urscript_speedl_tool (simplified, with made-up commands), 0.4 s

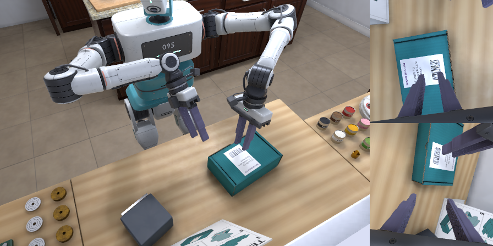R 40 652 516, 38 79 -47, 44 -61 -66, 66. L 193 700 515, -7 98 -20, -55 13 82, 27. Base. Camera 826, -1 75 66, 100 1 0

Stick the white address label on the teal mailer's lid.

right: speedl(in_tool([0.001, 0.000, 0.000, 0.00, 0.00, 0.00]), a=5)
right: rq_move(116)
left: speedl(in_tool([-0.192, 0.044, -0.110, 0.16, -0.04, 0.01]), a=5)
left: rq_move(200)
set_base([0.000, 0.000, 0.000])
